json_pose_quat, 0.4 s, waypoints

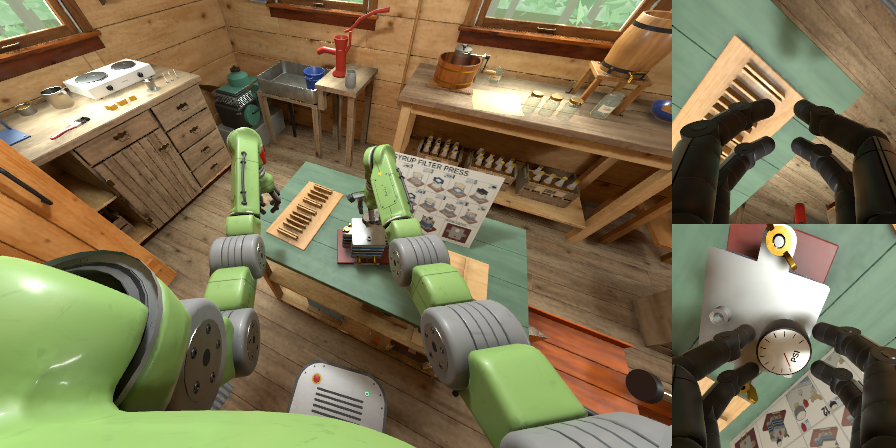R 643 27 174, 0 0 -100, 84 54 0, 46, tips 19 -31 146, 18 31 146, -18 31 146, -18 -31 146. L 564 382 220, 0 0 -100, -46 89 0, 14, tips 18 15 146, 18 -15 146, -18 -15 147, -18 15 147. Base. Camera 107 20 834, 58 14 -80, 24 -97 0
{"right": {"position": [0.643, 0.027, 0.174], "rotation": [0.000, 0.481, 0.877, 0.000], "gripper": 0.046, "thumb": [0.019, -0.031, 0.146], "index": [0.018, 0.031, 0.146], "middle": [-0.018, 0.031, 0.146], "ring": [-0.018, -0.031, 0.146]}, "left": {"position": [0.564, 0.382, 0.220], "rotation": [0.000, -0.235, 0.972, -0.001], "gripper": 0.014, "thumb": [0.018, 0.015, 0.146], "index": [0.018, -0.015, 0.146], "middle": [-0.018, -0.015, 0.147], "ring": [-0.018, 0.015, 0.147]}, "base": [0.000, 0.000, 0.000]}

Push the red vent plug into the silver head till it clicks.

{"right": {"position": [0.627, -0.009, 0.208], "rotation": [0.001, 0.494, 0.870, 0.001], "thumb": [0.018, -0.032, 0.147], "index": [0.018, 0.031, 0.147]}, "left": {"position": [0.563, 0.382, 0.220], "thumb": [0.018, 0.014, 0.146], "index": [0.018, -0.016, 0.147], "ring": [-0.018, 0.014, 0.146]}}
